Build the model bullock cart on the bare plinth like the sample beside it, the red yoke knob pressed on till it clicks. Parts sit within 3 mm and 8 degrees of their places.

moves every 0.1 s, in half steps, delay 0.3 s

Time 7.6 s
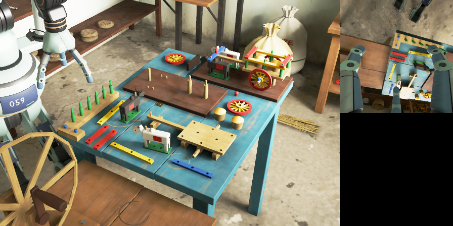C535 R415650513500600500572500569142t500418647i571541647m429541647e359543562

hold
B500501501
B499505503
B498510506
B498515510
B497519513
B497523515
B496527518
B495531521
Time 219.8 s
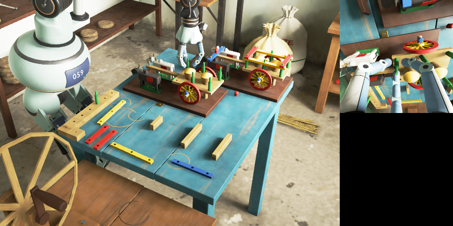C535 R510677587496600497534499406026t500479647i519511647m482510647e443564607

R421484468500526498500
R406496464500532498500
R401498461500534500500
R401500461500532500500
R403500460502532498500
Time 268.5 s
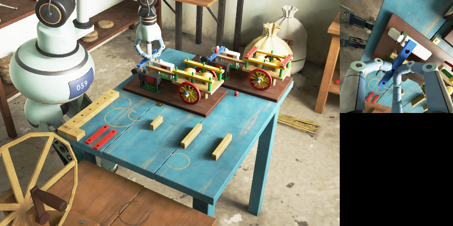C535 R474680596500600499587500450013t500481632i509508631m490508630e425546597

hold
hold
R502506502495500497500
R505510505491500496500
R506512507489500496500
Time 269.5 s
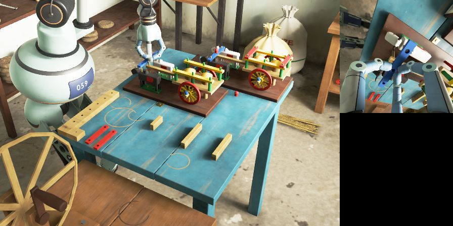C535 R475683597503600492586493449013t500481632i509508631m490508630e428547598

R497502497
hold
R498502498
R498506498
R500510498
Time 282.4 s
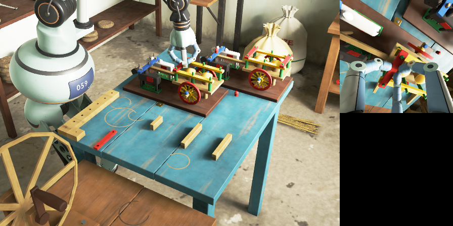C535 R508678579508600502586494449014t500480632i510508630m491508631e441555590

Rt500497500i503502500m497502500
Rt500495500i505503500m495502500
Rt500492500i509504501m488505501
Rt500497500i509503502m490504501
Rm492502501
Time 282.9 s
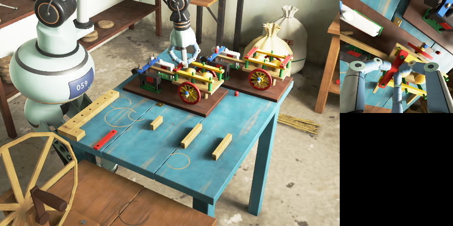C535 R508678579508600501586494449018t500478632i512510630m489510631e441555591

hold
hold
Ri501500500
hold
hold
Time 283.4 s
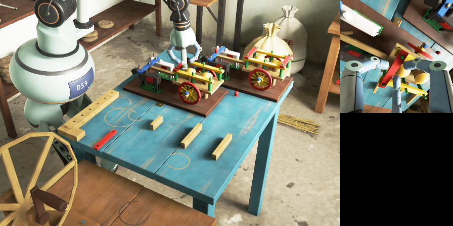C535 R508678579508600502586494449035t500474632i522513632m478513632e441555591

hold
R500498500
hold
R500494500
R500480500
R497466497
R482468482
R465476461
R448488442500498502500
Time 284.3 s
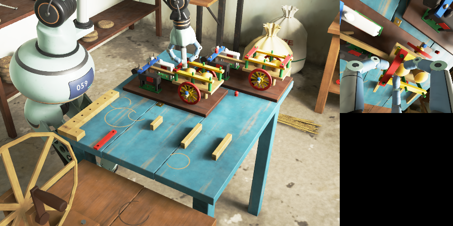C535 R508675579508600502586494449035t500474632i522513632m478513632e439554591

R435496429499498504500
R432500423
R432500423498500502500
R430500424499500504500
R429500422
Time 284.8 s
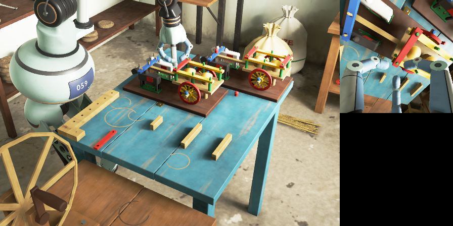C535 R495670565507600502586495450035t500474632i522513632m478513632e430549588

R431500421499500504500
R432500423497498505500
R430502424
R430504424
R432514423499500504500
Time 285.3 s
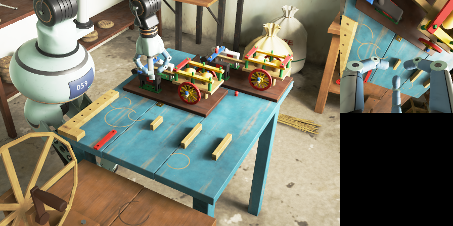C535 R476670544505600502587497450035t500474632i522513632m478513632e424548583

R436526426
R437542430497500505500
R442554435
R448566442
R453572447498500502500
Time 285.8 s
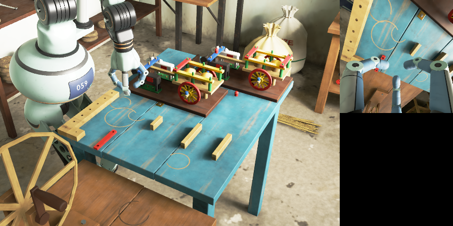C535 R457674524503600501587498451035t500474632i522513632m478513632e422551573

R459568456
R470556466498500502500
R481536480
R489518488
R495506495
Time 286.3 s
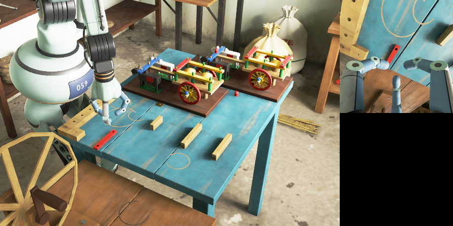C535 R444692510501600501587500451035t500474632i522513632m478513632e425561557

hold
R500502500
hold
hold
hold
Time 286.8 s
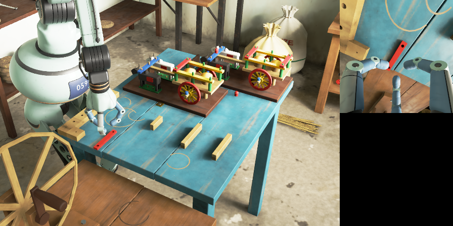C535 R442695507500600500587500451035t500474632i522513632m478513632e425562555

R502516500
R502532500
R502542500
R502540500
R500534500
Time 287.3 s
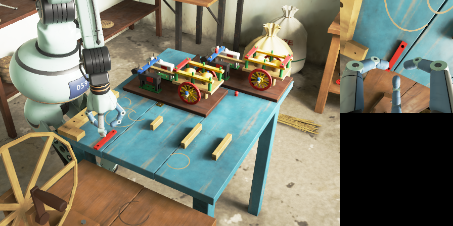C535 R442699507500600500587500451035t500474632i522513632m478513632e426564553

R500528500
R500524500
R500520500
R500514500
hold
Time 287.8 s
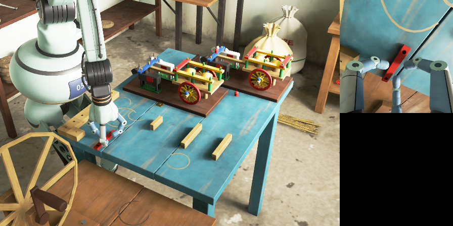C535 R443708507500600500587500451035t500474632i522513632m478513632e428570548

Rm500500501
Rt500500501i501500501
Rt500505501i497498501m504498501
hold
Ri496498500m504498500
Rt500503500i496498500m504498500
Rt500503500i496498500m504498500
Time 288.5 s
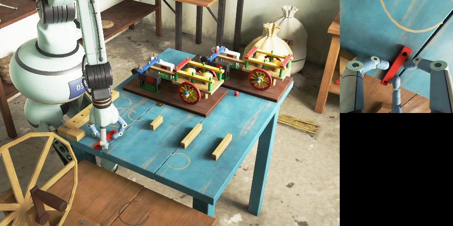C535 R443709507500600500587500451032t500476632i521512632m479512632e429571547

Ri496498500m504498500
Rt500498500i496498500m499500500
Ri496497500m499500500
Ri496497500
Rt500501500i500499500m502499500
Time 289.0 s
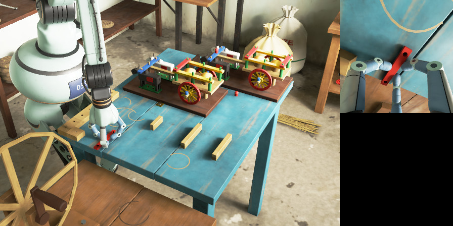C535 R443709507500600500587500451022t500480632i516510632m484510632e429571547

Rt500504499i499499498m505497498
Rt500506498i497498497m506496497
hold
Ri496496498
Ri497496498
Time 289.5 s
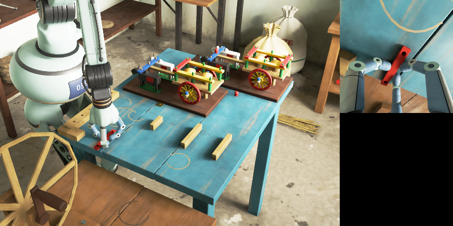C535 R443709507500600500587500451019t500479631i513508631m486509631e429571547

hold
hold
R502484502
R509466504
R521448512t500505498i499495498m501496498
R533434519
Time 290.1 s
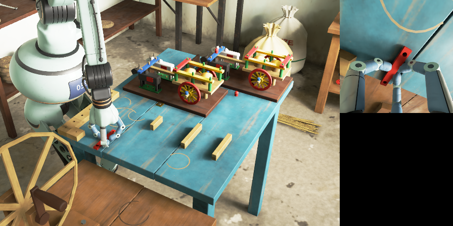C535 R443709507500600500587500451016t500480631i511508631m488508631e429570548

R545422525i497496498m503497498
R549416528
R554414531
R557418534
R564428537
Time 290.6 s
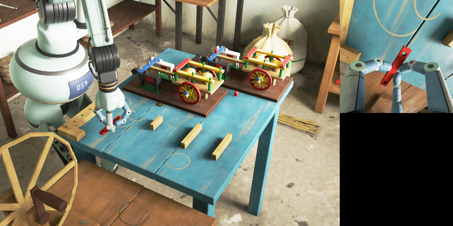C535 R451692512500600500587500451016t500480632i511508631m488509631e427559561

R573442541
R582460547
R587476550
R588490552
R592498553
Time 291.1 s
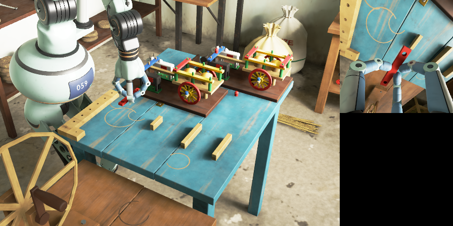C535 R469673522500600500587500451015t500480632i511508631m489509630e428553573

R589502552
R592502553
R589500552
R592500553502502498500
R592500553i498496497m501496499
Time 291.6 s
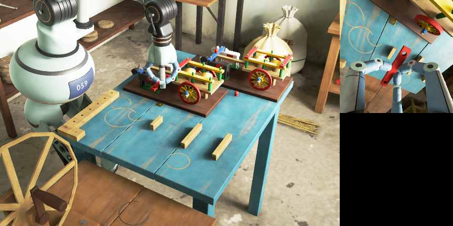C535 R493671536499600500587500451015t500480632i511508631m489509630e437557577

R592500553
R592502553
R587502550
R578500546m502497498
R564500537
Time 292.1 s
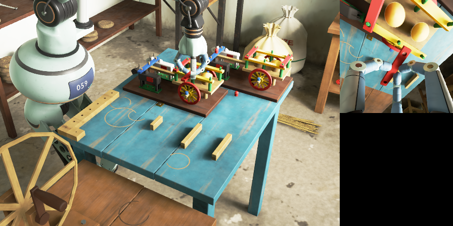C535 R518671550500600500587500450015t500480632i510508630m489508631e450566580

R540500524
R521500512
R509500504
hold
hold
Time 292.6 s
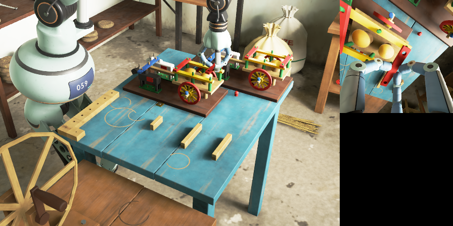C535 R535671560500600500587500450015t500480632i510508630m489508631e459573583

R500500500
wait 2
R500506500501502494500
R500512498499502488500
R500516498499502486500
R500516500501500487500
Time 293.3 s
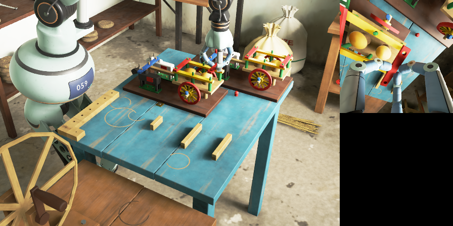C535 R536671560501600500587499450015t500480632i510508630m489508631e459573583

R500516500
R500516498500500498500
R500518500
R500514500
R500508500
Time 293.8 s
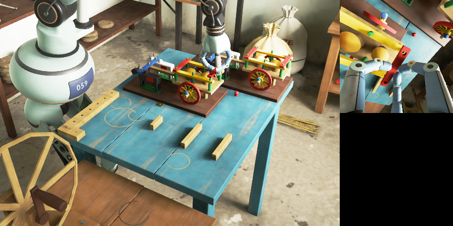C535 R536675560510599500586491449015t500480632i510508630m489508631e457571583

R500502500
hold
hold
Rt500502499i499498499m501498499
Rt500501500i499500500m501500500
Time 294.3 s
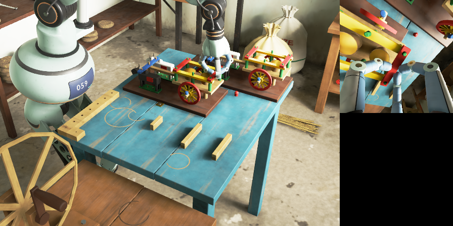C535 R536678560510599500586491449015t500480632i510508630m489508631e458572582

Rt500498500i502501500m498501500
Rt500496500i504502500m496502500
Rt500494500i509504501m492503500
Ri508503502m492503501
Rt500499501i506502502
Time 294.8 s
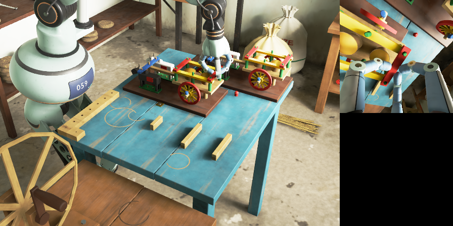C535 R536678560510599500586491449018t500478632i511509630m488510631e458572583

Rt500501500i504500501m497501501
Rt500502500i502500501m498500501
hold
R500498500
hold
hold
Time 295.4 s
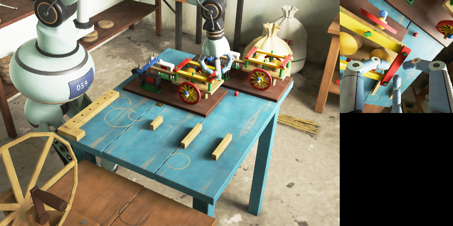C535 R536678560510599500586491449031t500476632i520512632m480512632e458572582

R500498500
R500488500
R500474500
R500464500
R500462500
R500472500
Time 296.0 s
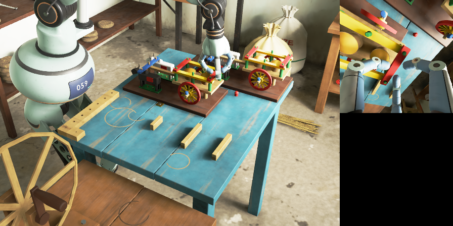C535 R536676560510599500586491449031t500476632i520512633m479512632e457571583

R500486500
hold
hold
hold
Rt500493506i506503506m494503506
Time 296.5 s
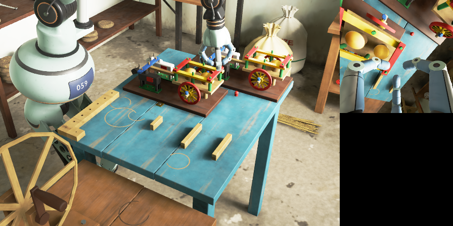C535 R536669560510599500586491449031t500476632i520512633m479512632e455568583

Rt500480513i522512515m478512515
Rt500458515i535520515m466520515
Rt500454508i539523508m461523508
Ri528516500
Rt500481498i518510498m482510498
Ri509505498m491505498
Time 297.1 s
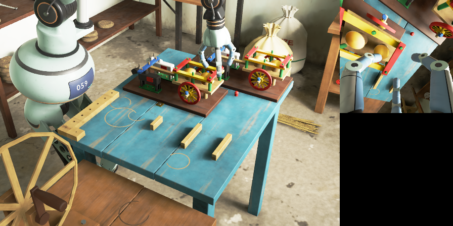C535 R536669560510599500586491449107t500437649i553531649m447531649e455569583

Rt500496499
hold
R500498500t500505500i495497500m505497500
R502490502500498500500t500513500i490494500m510494500
R505484503500494500500i490495500m510494500
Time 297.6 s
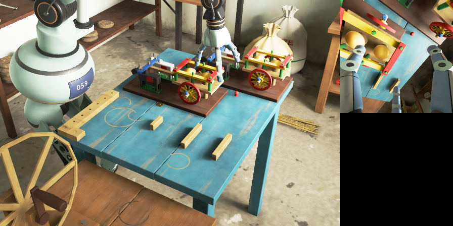C535 R536669560510599500586491449142t500418647i571541647m429541647e455569583

R508486506498488500500t500509499i491495499m509495499
R510492508498482500500t500506499i491495499m509495499
R512498510498476502500t500505500i491495500m510494500
R515500511497474503500t500505500i490494500m510494500
R517500511497474503500t500507500i490494500m511494500
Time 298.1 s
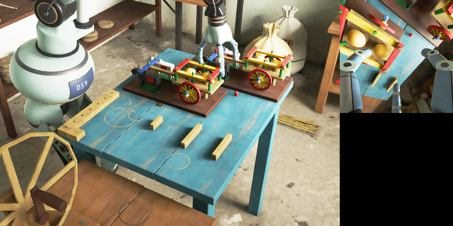C535 R537666561510599500590491457115t500433646i556533647m444533647e455568584

R517498511498472502500t500508500i490494500m510494500
R517500511498472502500t500508500i490494500m510494500
R515500511498472500500t500508500i490494500m510494500
R515500511498472500500t500508500i490494500m510494500
R515500511498474502500t500509500i490494500m510494500
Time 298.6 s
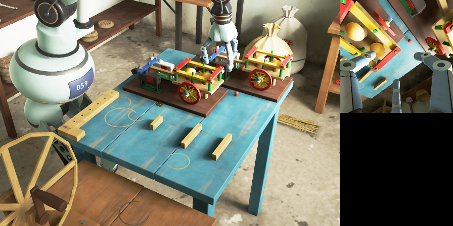C535 R541666564507600500598493481085t500444647i542524647m459524647e459572585

R517502511498474502500t500512500i489494500m510494500
R517500513498472502500t500512500i489494500m510494500
R515500513498472502500t500512500i489494500m511494500
R515500511498474500500t500512500i494496500m506497500
R515500511498474502500t500512500i495497500m505497500
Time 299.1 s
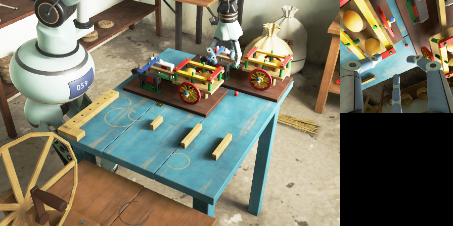C535 R546666567505600500600495508052t500460647i527516647m474515647e462576586

R517500511498472502500t500512500i497498500m503498500
R517502511498472502500t500503499i493496498m507496498
R517502511498472502500t500512494i481489490m519489490
R515506511498472502500t500504499i495497498m505497498
R515508511498474500500t500513496i489493494m511494494
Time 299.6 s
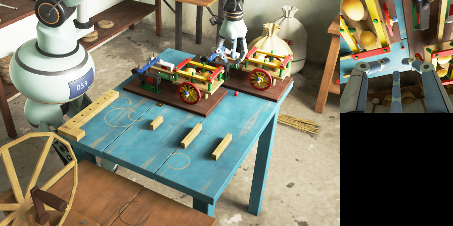C535 R550666570503600500594497533027t500476646i518510647m482510646e466580587

R515512511498474502500t500497503i510506505m490506505
R515514511500474502500t500496503
R517524513500472502500
R517534511500474502500
R512552510500478502500
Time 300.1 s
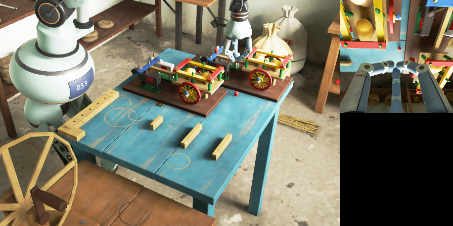C535 R554669573501600500583499556016t500482645i513507645m487508645e470586589

R510566506500484500500
R505568503500492500500
R502560502
R500546500
R500530500
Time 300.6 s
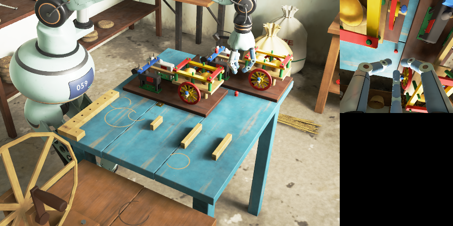C535 R557683575500600500572500570024t500480647i517510646m483510646e475596589

R500516500
R500508500
hold
hold
R500500500
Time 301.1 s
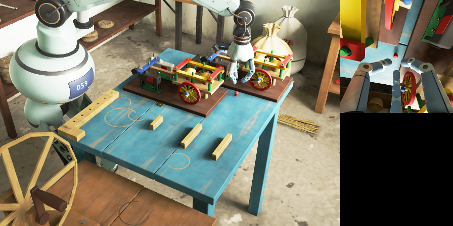C535 R557690575500600500572500570024t500480647i517510646m483510646e476600589

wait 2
R500516500
R500532498498498500500
R500540498
R500538498500500498500
R500532498
R500528498
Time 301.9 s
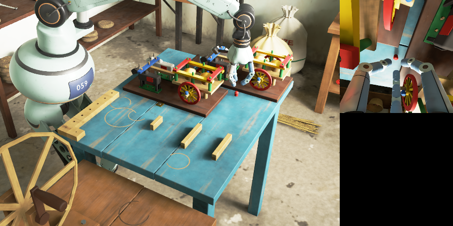C535 R557695575500600500571501570024t500480647i517510646m483510646e477602589

R500524500
R500520500
R500512500
R500506500
hold
